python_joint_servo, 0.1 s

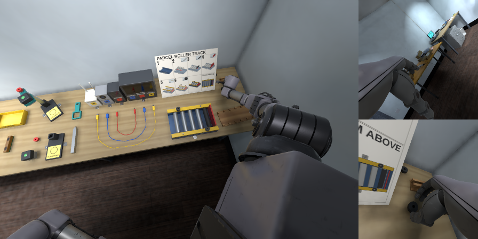R joints -13 43 47 9 -31 84, 204 -769 36, 0 0 -100, 17 -99 0, 37, tips 15 21 124, 23 72 125, 5 73 125, -11 40 66, -27 38 59. L joints 20 10 80 -54 -109 75, 436 495 296, -26 37 -89, 11 -91 -41, 96, tips 15 12 123, 26 -105 124, 5 -106 125, -16 -106 122, -40 -102 103. Torso joints 636. Base. Head -60 68. Camera 188 -49 924, 19 -32 -93, -87 -50 0
right.servo_j([-0.229, 0.752, 0.812, 0.165, -0.535, 1.460])
right.gripper.move(0.037)
right.move_thumb(0.015, 0.021, 0.124)
right.move_index(0.023, 0.072, 0.125)
right.move_middle(0.005, 0.073, 0.125)
right.move_ring(-0.011, 0.040, 0.066)
right.move_little(-0.027, 0.038, 0.059)
left.servo_j([0.350, 0.176, 1.394, -0.950, -1.898, 1.318])
left.gripper.move(0.096)
left.move_thumb(0.015, 0.012, 0.123)
left.move_index(0.026, -0.105, 0.124)
left.move_middle(0.005, -0.106, 0.125)
left.move_ring(-0.016, -0.106, 0.122)
left.move_little(-0.040, -0.102, 0.103)
torso.move(0.636)
base.move(0.000, 0.000, 0.000)
head.move(-1.047, 1.186)

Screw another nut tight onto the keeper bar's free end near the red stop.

right.servo_j([-0.119, 0.707, 0.646, 0.126, -0.455, 1.407])
right.gripper.move(0.038)
right.move_thumb(0.015, 0.020, 0.124)
right.move_index(0.023, 0.073, 0.125)
right.move_middle(0.005, 0.074, 0.125)
